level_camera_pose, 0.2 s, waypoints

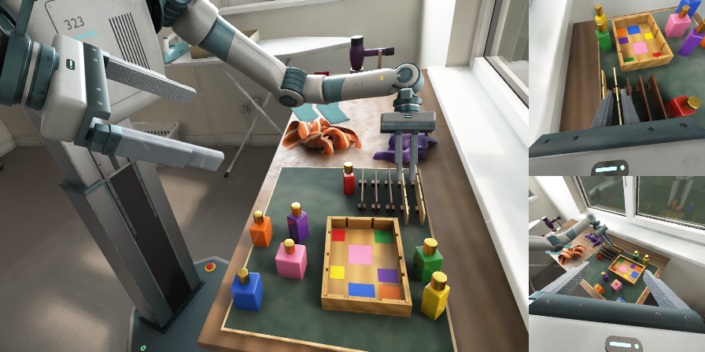R -116 177 395, 67 60 43, 33 27 -90, 128. L 290 544 711, -17 76 -62, -97 -1 25, 19. Camera 636, -8 56 82, 99 15 0
R471544349567560543533527410128 L572636428483576438403499525019

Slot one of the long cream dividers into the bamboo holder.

L574638430484576437403500524019
